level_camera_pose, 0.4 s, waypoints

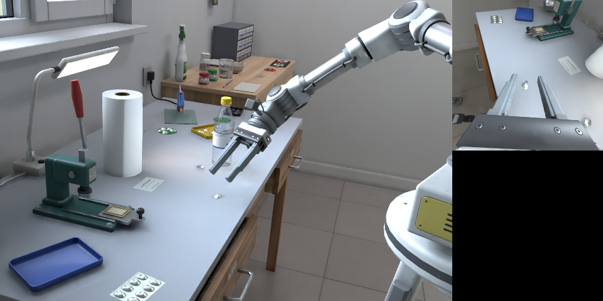R 24 436 1020, -57 60 -56, -70 0 71, 44. Camera 494, 3 35 94, 100 -7 0
R506609505443560444430500571044

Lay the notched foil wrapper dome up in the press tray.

R507614505447560440425500566044
